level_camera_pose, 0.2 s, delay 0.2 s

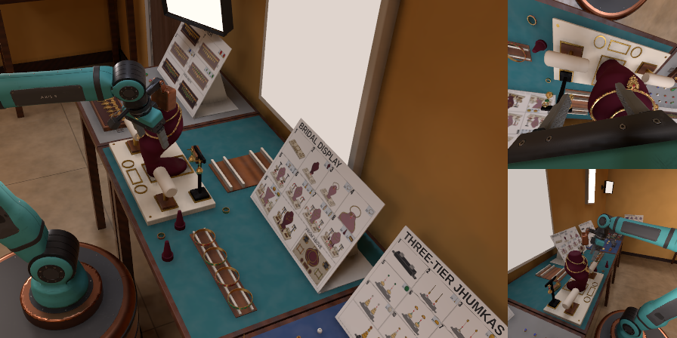R -235 900 1312, 18 95 26, -81 0 59, 82. Camera 1125, 4 60 80, 100 -6 0
R441725578518595526419500559082

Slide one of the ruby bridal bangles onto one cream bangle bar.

R454734563518589543407500538082
